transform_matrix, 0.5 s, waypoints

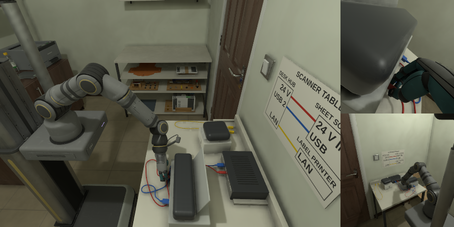R 520 -134 817, 12 -1 -99, -6 -100 0, 6, tips 10 29 104, 19 46 105, 5 48 105. Base. Camera 573 -597 1494, -5 81 -59, 100 4 -2
matrix: 0.991 -0.061 0.120 0.520 -0.061 -0.998 -0.008 -0.134 0.120 0.000 -0.993 0.817; gripper: 0.006; thumb: 0.010 0.029 0.104; index: 0.019 0.046 0.105; middle: 0.005 0.048 0.105
base: 0.000 0.000 0.000

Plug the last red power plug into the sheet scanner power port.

matrix: 0.990 -0.059 0.125 0.528 -0.059 -0.998 -0.007 -0.133 0.125 -0.001 -0.992 0.817; gripper: 0.000; thumb: 0.018 0.053 0.095; index: 0.018 0.035 0.100; middle: 0.005 0.037 0.100
